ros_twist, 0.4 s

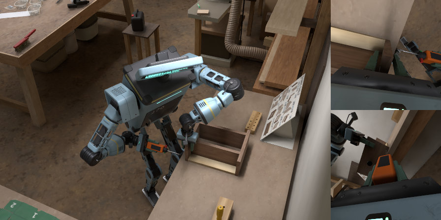R 173 -123 788, 88 48 3, 32 -55 -77, 42. L 353 -16 870, 3 1 -100, -85 -52 -3, 40. Base. Camera 1324 -779 2312, -62 40 -68, 58 81 -5

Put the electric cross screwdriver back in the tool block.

right_twist: {linear: {x: 0.013, y: -0.007, z: 0.004}, angular: {x: 0.06, y: 0.01, z: -0.03}}
right_gripper: {position: 0.032}
left_twist: {linear: {x: 0.000, y: 0.000, z: 0.010}, angular: {x: 0.00, y: 0.00, z: 0.00}}
left_gripper: {position: 0.040}
cmd_vel: {linear: {x: 0.000, y: 0.000}, angular: {z: 0.000}}
